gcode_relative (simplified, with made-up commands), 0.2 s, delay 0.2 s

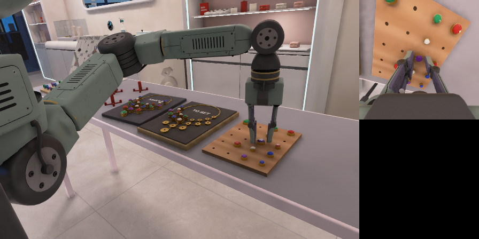R 613 -357 38, 1 0 -100, 0 -100 0, 27. Base. Camera 23 -373 346, 85 35 -40, 35 -93 -9

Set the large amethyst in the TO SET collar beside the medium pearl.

G4 P0
